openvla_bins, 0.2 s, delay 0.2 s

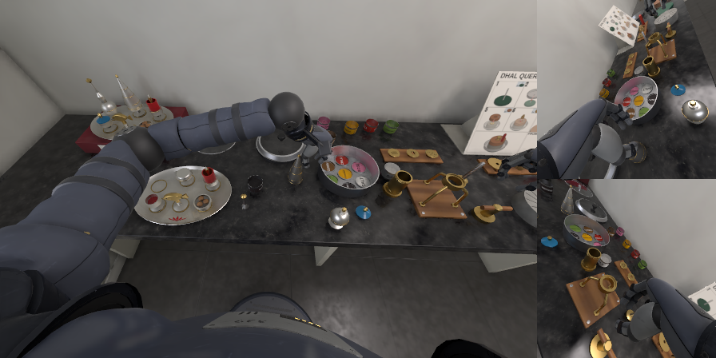R 651 6 527, 0 59 81, -45 -72 52, 26, tips 15 26 125, 24 68 125, 6 67 126, -10 40 66, -21 39 59. L 130 -51 573, 0 59 81, -84 43 -32, 30, tips 15 -24 124, 24 -69 125, 6 -69 125, -10 -40 66, -21 -39 59. Base. Head 8 54. Camera 603, 0 -59 -81

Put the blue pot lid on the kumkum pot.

128 128 128 128 128 128 70 128 128 128 128 128 128 128 128 128 128 128 128 128 128 128 161 144 126 130 136 141 80 128 128 128 128 128 128 128 128 128 128 128 128 128 128 128 128 128 128 128 128
